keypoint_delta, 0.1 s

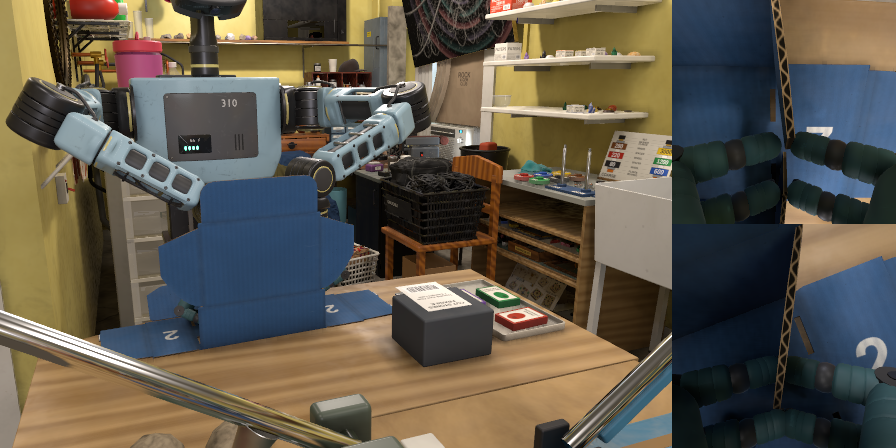R -211 413 896, 1 91 -40, -100 0 -3, 0, tips 19 -7 106, 19 5 106, -19 5 101, -19 -4 101. L -45 381 988, 0 100 0, 92 0 38, 4, tips 19 11 106, 19 -10 105, -19 -10 105, -19 10 106. Base. Camera 1290, 0 24 97, 100 1 0

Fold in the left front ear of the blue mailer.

R500510500499498496499497495t500511490i500484484m500485491r500515491 L498502498497500499505500502t500498503i500502504m500501504r500498504 B500500500
